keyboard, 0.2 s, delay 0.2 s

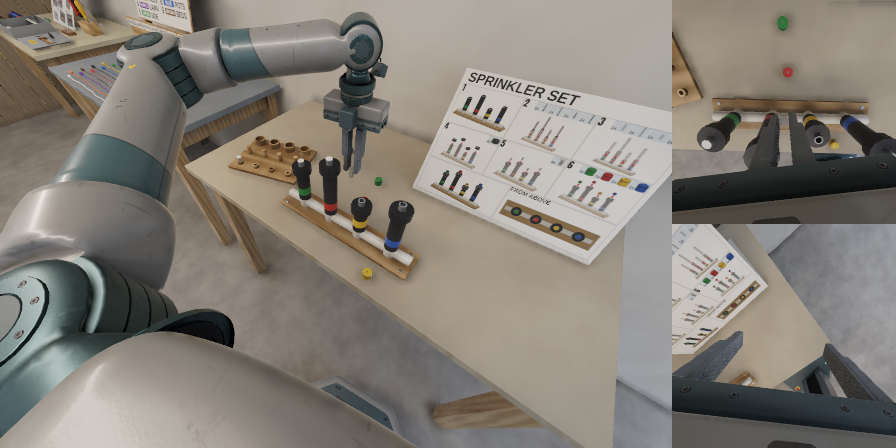R 566 153 240, 0 100 0, 9 0 -100, 128. L 40 385 509, 0 100 1, 88 1 -47, 16. Base. Camera 570, 0 77 64, 100 0 0

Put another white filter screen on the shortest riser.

L> d5 r1 s17 x3
